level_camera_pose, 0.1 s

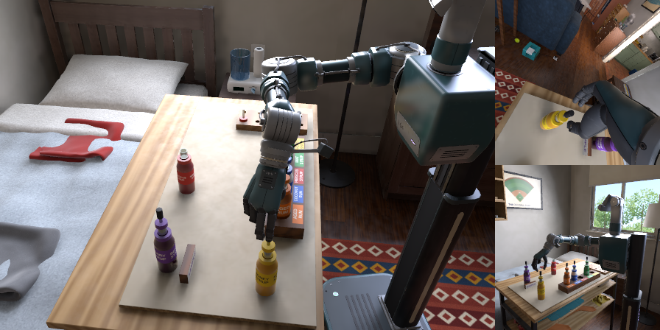R 60 693 644, 0 100 0, -32 0 -95, 39, tips 15 20 124, 24 74 126, 6 74 125, -10 40 64, -22 39 59. Base. Camera 934, 1 63 78, 100 -2 0
R515673411500600500468500405039t500500500i500500500m500500500r500500500l500500500 B500500500

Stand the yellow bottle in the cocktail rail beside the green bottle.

R515677411500600500468500405040t500499500r500500502l501500500
